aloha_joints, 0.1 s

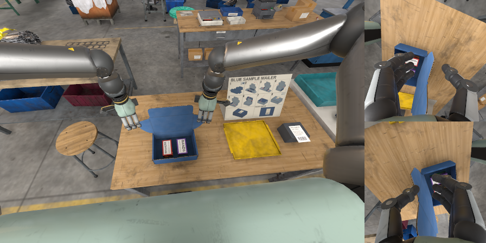R joints 109 31 -123 106 -61 10 -4, 511 -155 1042, 0 4 -100, -98 21 1, 26, tips 0 -21 143, 23 23 146, 0 23 146, -23 22 146. L joints 110 35 -123 106 -64 11 -8, 513 191 1049, -1 -3 -100, 97 23 -1, 60, tips 0 46 145, 23 -32 147, 0 -32 147, -23 -31 147. Torso joints 870. Base. Head -6 56. Camera 127 -7 1584, 55 -6 -83, -10 -99 0
[1.915, 0.612, -2.142, 1.855, -1.117, 0.183, -0.136, 0.47, 0.000, 0.046, 0.145, 0.023, -0.032, 0.147, 0.000, -0.032, 0.147, -0.023, -0.031, 0.147, 1.909, 0.532, -2.149, 1.858, -1.068, 0.173, -0.068, 0.21, 0.000, -0.021, 0.143, 0.023, 0.023, 0.146, 0.000, 0.023, 0.146, -0.023, 0.022, 0.146, 0.870, 0.000, 0.000, 0.000, -0.105, 0.976]

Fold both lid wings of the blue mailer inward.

[1.906, 0.549, -2.150, 1.758, -1.074, 0.228, -0.357, 0.35, 0.000, 0.036, 0.145, 0.023, -0.026, 0.147, 0.000, -0.027, 0.147, -0.023, -0.026, 0.147, 1.926, 0.511, -2.187, 1.759, -1.023, 0.242, -0.344, 0.17, 0.000, -0.022, 0.143, 0.023, 0.023, 0.147, 0.000, 0.023, 0.147, -0.023, 0.022, 0.147, 0.868, 0.000, 0.000, 0.000, -0.103, 0.976]
